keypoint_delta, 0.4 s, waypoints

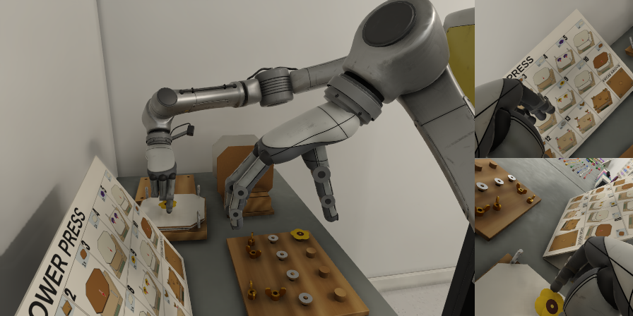R -170 370 704, 0 100 0, 22 0 -98, 26, tips 14 21 134, 16 80 136, 7 47 74, -11 45 65. L 64 197 356, 0 100 0, 100 0 5, 104, tips 9 10 133, 25 -112 135, 6 -113 135, -11 -113 131. Base. Camera 454, 1 33 94, 100 -2 0

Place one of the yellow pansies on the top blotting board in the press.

R502504501503499485496499514t499505499i501495499m500500500r500500501 L500500500 B500500500
